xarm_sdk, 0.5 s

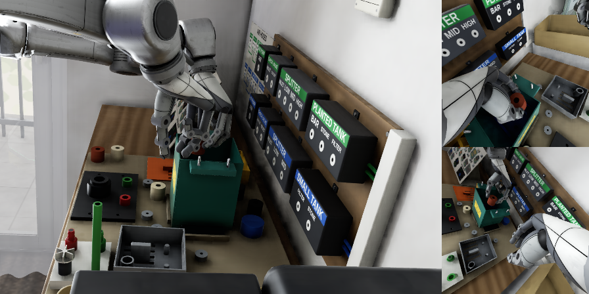R 571 -270 312, -7 -4 -100, 82 57 -8, 22, tips 15 31 135, 25 70 136, 7 69 136, -11 44 71. L 642 -30 231, -31 -16 -94, -85 49 19, 30, tips 15 -28 134, 26 -74 135, 7 -75 135, -11 -47 60. Base. Camera 516 -941 623, 18 90 -40, 98 -13 14
right.set_servo_cartesian([571.2, -269.8, 312.4, -175.2, -0.4, 124.9])
right.set_gripper_position(183)
right.move_thumb(15.3, 31.1, 134.7)
right.move_index(25.3, 69.9, 135.7)
right.move_middle(7.1, 69.4, 135.7)
right.move_ring(-11.2, 43.8, 71.1)
left.set_servo_cartesian([642.1, -30.4, 231.0, 168.5, -16.9, -116.8])
left.set_gripper_position(247)
left.move_thumb(14.9, -28.1, 134.2)
left.move_index(25.8, -73.9, 135.3)
left.move_middle(6.5, -75.1, 135.5)
left.move_ring(-11.2, -46.5, 59.9)
base.move(0.0, 0.0, 0.0)

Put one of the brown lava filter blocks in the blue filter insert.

right.set_servo_cartesian([571.0, -269.9, 312.5, -175.2, -0.3, 124.9])
right.move_thumb(15.8, 31.1, 134.7)
right.move_index(25.1, 70.2, 135.7)
right.move_middle(7.6, 69.7, 135.4)
right.move_ring(-11.2, 44.2, 70.5)
left.set_servo_cartesian([642.5, -30.5, 204.9, 168.5, -16.9, -116.9])
left.set_gripper_position(128)
left.move_thumb(14.9, -44.1, 130.2)
left.move_index(24.7, -66.3, 133.4)
left.move_middle(6.4, -67.0, 132.9)
left.move_ring(-11.2, -46.5, 60.2)
